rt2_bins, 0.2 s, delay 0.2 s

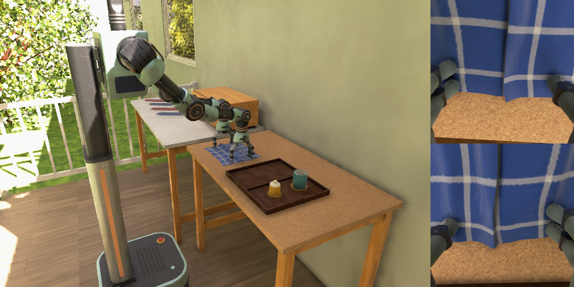R 580 -100 17, 0 0 -100, 100 0 0, 96, tips 0 -58 146, 12 55 147, -12 56 147. L 581 103 17, 1 0 -100, -100 1 -1, 97, tips 0 58 146, 12 -57 147, -12 -55 147. Base. Camera -135 -1265 677, 40 83 -39, 90 -44 -2

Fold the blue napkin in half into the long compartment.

0 128 128 128 128 127 128 20 128 127 128 128 132 128 128 128 128 128 128 128 128 128 128 9 128 132 128 128 128 128 128 129 128 128 128 128
